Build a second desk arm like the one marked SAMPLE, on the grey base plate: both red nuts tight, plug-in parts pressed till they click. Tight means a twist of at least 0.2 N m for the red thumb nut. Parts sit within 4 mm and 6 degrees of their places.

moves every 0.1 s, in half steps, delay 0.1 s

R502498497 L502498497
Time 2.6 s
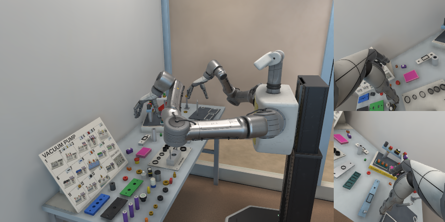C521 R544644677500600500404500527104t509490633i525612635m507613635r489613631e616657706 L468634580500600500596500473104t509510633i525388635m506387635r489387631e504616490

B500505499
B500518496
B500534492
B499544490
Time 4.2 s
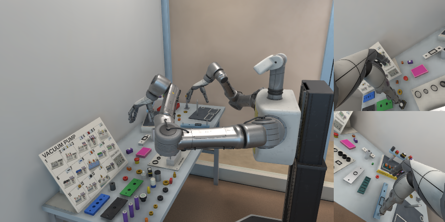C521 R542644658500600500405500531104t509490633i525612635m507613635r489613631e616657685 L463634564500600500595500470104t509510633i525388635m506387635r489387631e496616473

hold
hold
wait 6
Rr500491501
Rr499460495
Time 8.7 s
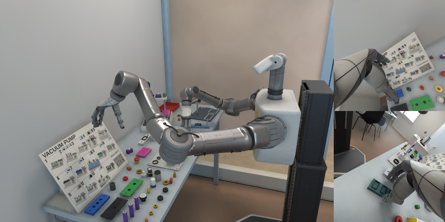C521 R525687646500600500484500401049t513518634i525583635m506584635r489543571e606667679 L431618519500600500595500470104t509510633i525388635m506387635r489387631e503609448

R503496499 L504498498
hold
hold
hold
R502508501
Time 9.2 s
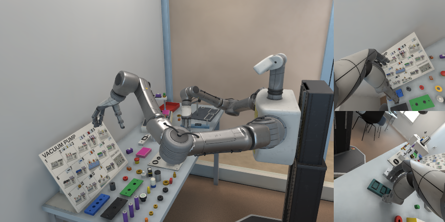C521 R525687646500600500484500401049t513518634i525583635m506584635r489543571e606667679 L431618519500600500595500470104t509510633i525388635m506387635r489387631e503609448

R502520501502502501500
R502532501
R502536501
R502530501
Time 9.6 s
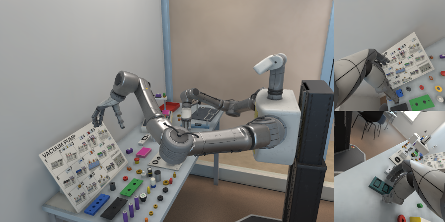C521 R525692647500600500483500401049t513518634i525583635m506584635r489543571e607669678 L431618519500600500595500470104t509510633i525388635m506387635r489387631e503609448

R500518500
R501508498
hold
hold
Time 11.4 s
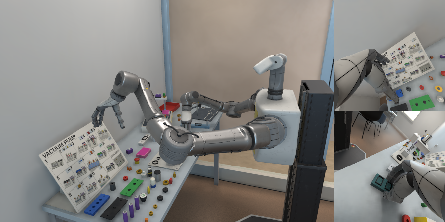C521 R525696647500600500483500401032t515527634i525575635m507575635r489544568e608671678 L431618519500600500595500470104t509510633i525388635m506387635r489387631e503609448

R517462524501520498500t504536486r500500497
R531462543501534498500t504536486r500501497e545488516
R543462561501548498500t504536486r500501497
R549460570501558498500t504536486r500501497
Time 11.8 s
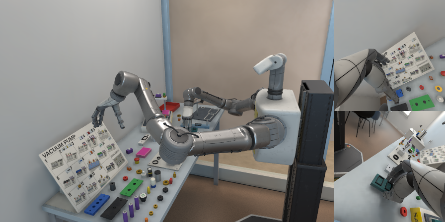C521 R528689652501600501470501405032t515527634i525575635m507575635r489544564e614668680 L431618519500600500595500470104t509510633i525388635m506387635r489387631e503609448

R551460574501560498500t503536486
R550460576501560498500t503536486r500501498
R550462576501558498500t503536486
R549462570502558497500t503536486r500502499e568482504
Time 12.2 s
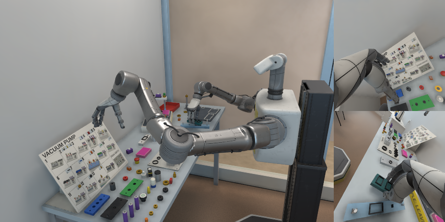C521 R539681668502600501433502426032t515527634i525575635m507575635r489545561e632663684 L431618519500600500595500470104t509510633i525388635m506387635r489387631e503609448

R546464566502558497500t503536486
R545472568502558497500t503536486
R547486572502554497500t503536486
R549504573501554498500t503536486
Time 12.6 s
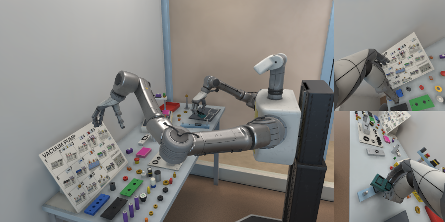C521 R547674681503600500410503456032t515527634i525575635m507575635r489547560e647659684 L431618519500600500595500470104t509510633i525388635m506387635r489387631e503609448

R549522573501556498500t503536486
R549534573501558496500t503536486
R549540573501558496500t503536486e535528478
R549538570499556497500t503536486
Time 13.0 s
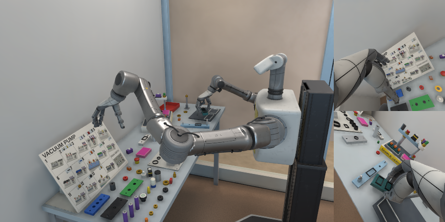C521 R559678698505600498400505500032t515527634i525575635m507575635r489547560e658661681 L431618519500600500595500470104t509510633i525388635m506387635r489387631e503609448

R546538566499554497500t503536486
R538532553502544497500t503536486
R526530535502532497500t503536486
R513526519501518498500t503536486
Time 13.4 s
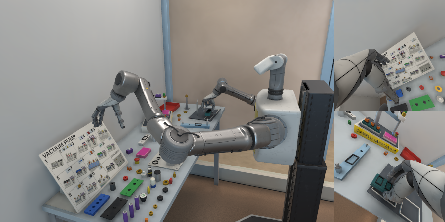C521 R568685712505600495407507537032t515527634i525575635m507575635r489547560e664666676 L431618519500600500595500470104t509510633i525388635m506387635r489387631e503609448

R505522506t503536486
R503514499t503536486
R501506498503500499500t503536486 L502498497
Rt503536486
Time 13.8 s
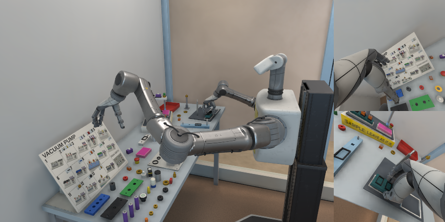C521 R570690715505600494411507545032t515527634i525575635m507575635r489547560e665669675 L431618519500600500595500470104t509510633i525388635m506387635r489387631e503609448

Rt503536486
Rt503536486
Rt503536486
Rt503536486
Rt503536487
Rt503536487
Rt503536486
Rt503536486
R501496496t502536486
Rt502536486
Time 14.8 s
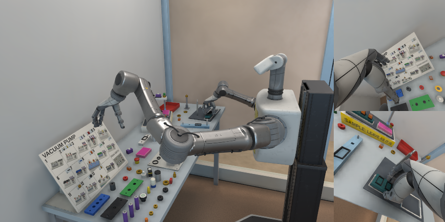C521 R570691715506600495411507545032t515527634i525575635m507575635r489547560e665669675 L431618519500600500595500470104t509510633i525388635m506387635r489387631e503609448

Rt502536486
Rt502536486
Rt502536486
R501498498t502536486
R499500497t502536486
R498504499502500501500t502536487
R498506499t502536487
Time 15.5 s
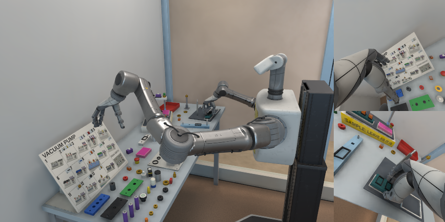C521 R569691715506600495411507545032t515527634i525575635m507575635r489547560e665669675 L431618519500600500595500470104t509510633i525388635m506387635r489387631e503609448

R501506498t502536486
R501502498t502536486
R502498501t502536486
R499496504t502536487
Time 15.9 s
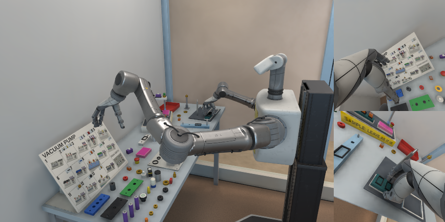C521 R569692715505600496411507545032t515527634i525575635m507575635r489547560e665670674 L431618519500600500595500470104t509510633i525388635m506387635r489387631e503609448

R499498504502502501500t502536487
R501500498508502506500t502536486
R505502496512500511500t502536486
R505506496509500508500t502536486i498482495
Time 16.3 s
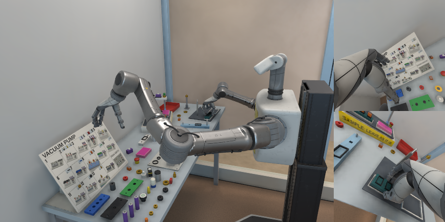C521 R569692716504600498411504546032t515527634i525574635m507575635r489547560e666671673 L431618519500600500595500470104t509510633i525388635m506387635r489387631e503609448

R503508495t502536486
Rt502536487
Rt502536486
Rt502536486
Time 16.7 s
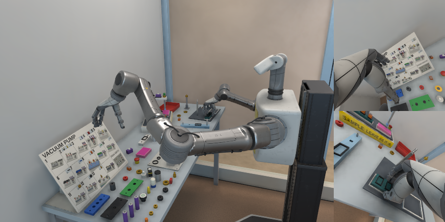C521 R569694716500600502411499546032t515527634i525575635m507575635r489547560e668673671 L431618519500600500595500470104t509510633i525388635m506387635r489387631e503609448

Rt502536486
Rt501528491i499486496m499486495
Rt500510498i500495499m500495499
Rt500499500i500501500m500501500
hold
Ri500501500m500501500
Rt500500499i500501500m500501500
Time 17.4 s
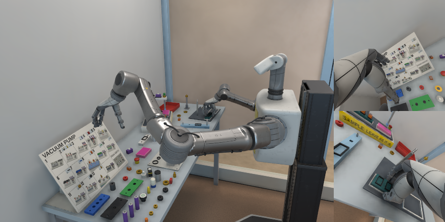C521 R569694716500600502411499546035t514524634i526576635m507576634r489547560e668673671 L431618519500600500595500470104t509510633i525388635m506387635r489387631e503609448

Rt500498500i500503500m500504501
Rt499493500i500507500m500507501r500499503
Ri499508500m500507500r500497506
Rt499497500i500504500m500503500r500497507
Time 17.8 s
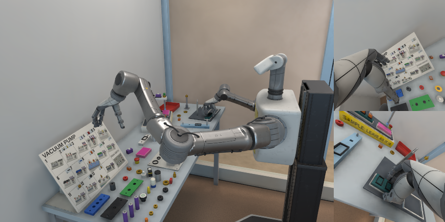C521 R569694716500600502411499546042t514522634i526580635m507580635r489547561e668674671 L431618519500600500595500470104t509510633i525388635m506387635r489387631e503609448

R501496498i500499500r500498507
R501484498t500501500m500498500
R499470494m500499500r500500503
R485454480r500500502
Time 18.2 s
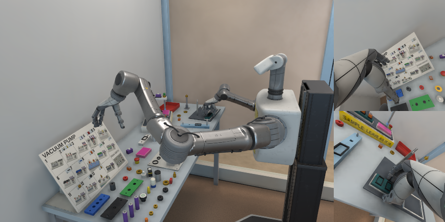C521 R569693716500600502411499546048t513519634i526583635m507583635r489543569e668673671 L431618519500600500595500470104t509510633i525388635m506387635r489387631e503609448

R467446460500498500500
R446454438
R432466423
R425476416
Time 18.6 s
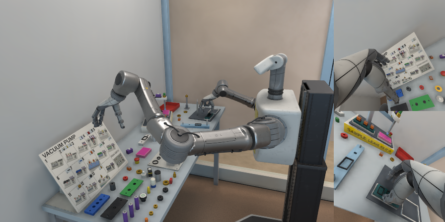C521 R564685710500600502411499545047t513519634i526582635m507582635r489543571e663670675 L431618519500600500595500470104t509510633i525388635m506387635r489387631e503609448

R424482413
R424486413499498502500e418508513
R424486413e410510510
R424486413e402508508
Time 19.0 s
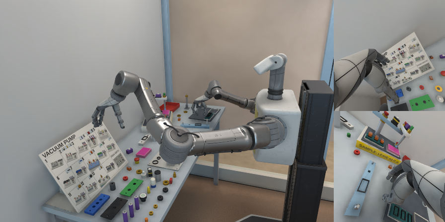C521 R546680691501600502411500545047t513519634i526582635m507582635r489543571e648669679 L431618519500600500595500470104t509510633i525388635m506387635r489387631e503609448

R424486413497498501500e398506502
R425486416e396506496
R425486416e390508490
R424486413500498500500
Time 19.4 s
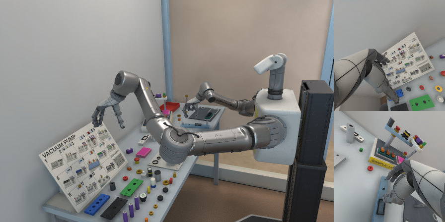C521 R532678675501600501410500544047t513519634i526582635m507582635r489543571e628671680 L431618519500600500595500470104t509510633i525388635m506387635r489387631e503609448

R424486413
R423486415499498502500
R425486416
R426486414499498502500
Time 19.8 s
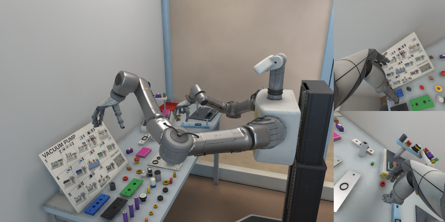C521 R513676656501600501410500543047t513519634i526582635m507582635r489543571e604672676 L431618519500600500595500470104t509510633i525388635m506387635r489387631e503609448

R424486413e404472470
R424486413499498502500e408462470
R425486416
R425494416499498502500
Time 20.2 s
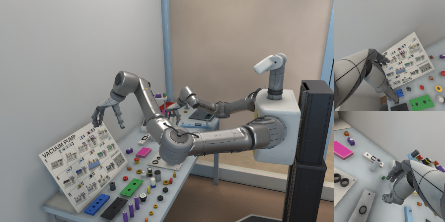C521 R497673638501600501410500543047t513519634i526582635m507582635r489543571e583667669 L431618519500600500595500470104t509510633i525388635m506387635r489387631e503609448

R425500416499498502500
R426510417
R428520418
R429530419499498502500
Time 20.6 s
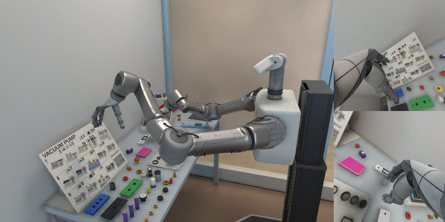C521 R480673620501600501409501542047t513519634i526582635m507582635r489543571e566665656 L431618519500600500595500470104t509510633i525388635m506387635r489387631e503609448

R430538422
R432540426
R438540432e461498437
R450534443e471496448
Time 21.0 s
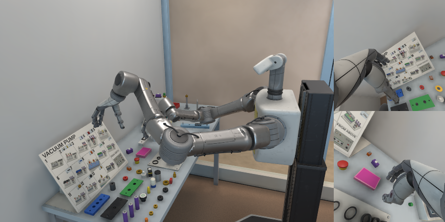C521 R467680605502600501409502541047t513519634i526582635m507582635r489543571e554664641 L431618519500600500595500470104t509510633i525388635m506387635r489387631e503609448

R462526457e478498458
R477518474498498503500
R486512485
R495506497 L503496502
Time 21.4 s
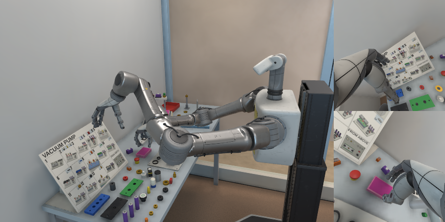C521 R456686593501600500409501540047t513519634i526582635m507582635r489543571e548663632 L431618519500600500595500470104t509510633i525388635m506387635r489387631e503609448

hold
R502500501
R502498501
hold
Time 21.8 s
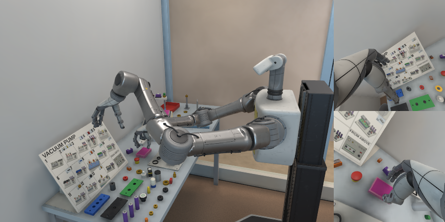C521 R455687592500600500408500540047t513519634i526582635m507582635r489543571e548664631 L431618519500600500595500470104t509510633i525388635m506387635r489387631e503609448

hold
hold
hold
R505498503
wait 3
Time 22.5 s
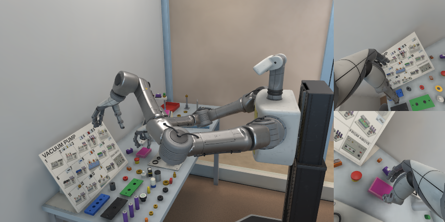C521 R455687593500600500408500540047t513519634i526582635m507582635r489543571e548664631 L431618519500600500595500470104t509510633i525388635m506387635r489387631e503609448

R502508504t499497500i500504500m500503500
R504518505t499493500i500507500m500507500
R507530505500502500500t498490500i500510500m500510500
R505536503i500508500m500508500
R503530502
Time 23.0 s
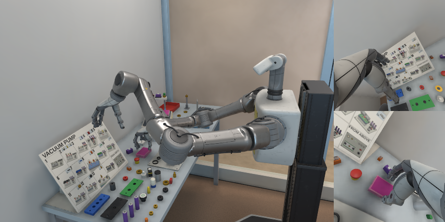C521 R455691593501600500409501541060t512513634i526589635m507589635r489543571e550666631 L431618519500600500595500470104t509510633i525388635m506387635r489387631e503609448

R503518499
R503508499t500499500
hold
hold
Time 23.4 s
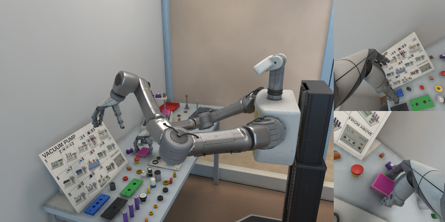C521 R455696593501600500409501541068t512509634i526593635m507593635r489543571e551668631 L431618519500600500595500470104t509510633i525388635m506387635r489387631e503609448

hold
Rt500502500i500498500m500498500
Rt501505500i500495500m500495500
Rt501505500i500495500
Rt501505500i500495500m500495500
Rt501504500i500495500m500495500
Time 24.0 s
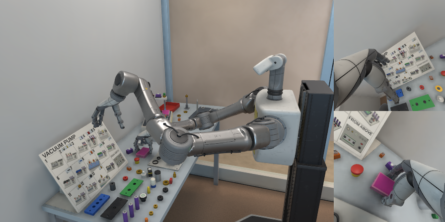C521 R455696593501600500409501541061t512512634i526589635m507589635r489543571e551668631 L431618519500600500595500470104t509510633i525388635m506387635r489387631e503609448

Rt501504500i500495500m500495500
Rt500499500i500495500m500499500
Rt501513499i499494500m500494499r500500499
Rt502529495i499488498m499488497r500500497
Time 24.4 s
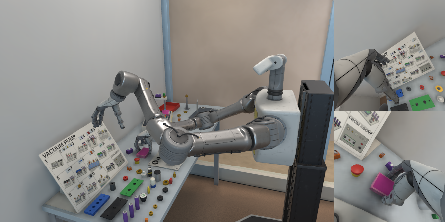C521 R455696593501600500409501541056t512513634i526585636m507586635r489543571e551668631 L431618519500600500595500470104t509510633i525388635m506387635r489387631e503609448

Rt504541490i498483497m499482495
R502496501t503538490r500500497
R503484502t504540489i498479496m500479494r500500497
R507470505t503539489r500500497
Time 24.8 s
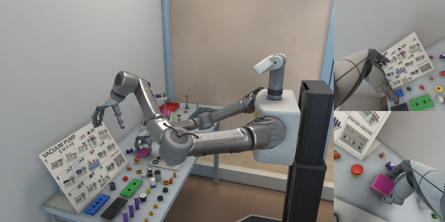C521 R455696593501600500409501541052t513517634i525585636m507585635r489543568e551668631 L431618519500600500595500470104t509510633i525388635m506387635r489387631e503609448

R520450521t503539489r500500497
R536436540t503539489m499480494r500501497e510480541
R548428558t503540488r500501497e519478557
R555424568t503540488r500501497
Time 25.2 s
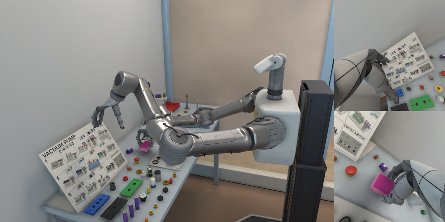C521 R460685599500600500409500541052t513517634i526584636m507585635r489544564e552666635 L431618519500600500595500470104t509510633i525388635m506387635r489387631e503609448

R560426571t503539489
R562430572t503539489r500501498
R566446577499502497500t503539489
R570464585t503539488r500502499
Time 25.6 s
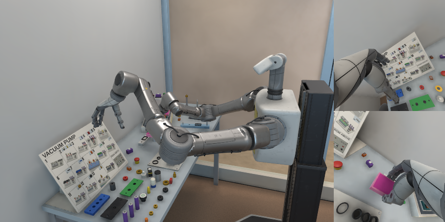C521 R471672611500600500409500541052t513517634i526584636m507585635r489545561e558663648 L431618519500600500595500470104t509510633i525388635m506387635r489387631e503609448

R575478589t503539488e563498571
R576484590t503539488e575486581
R578486591499502497500t503539489e583474584
R578486591t503539489e587478575
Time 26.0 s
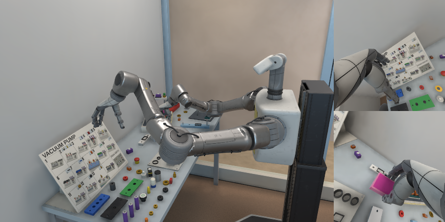C521 R487667631500600500409500542052t513517634i526584636m507585635r489547560e571662663 L431618519500600500595500470104t509510633i525388635m506387635r489387631e503609448

R576486590t503539489e586488562
R576486590497500498500t503539489e589490554
R576486590t503539489
R576486590499502497500t503539489
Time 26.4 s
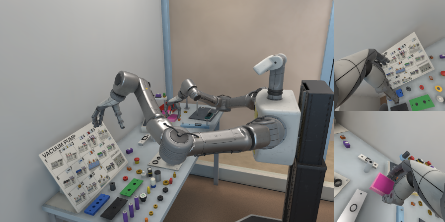C521 R503664649501600498409501542052t513517634i526584636m507585635r489547560e590659677 L431618519500600500595500470104t509510633i525388635m506387635r489387631e503609448

R575486589t503539489
R575486589t503539489
R576486587t503539489
R576486587498502499500t503539489
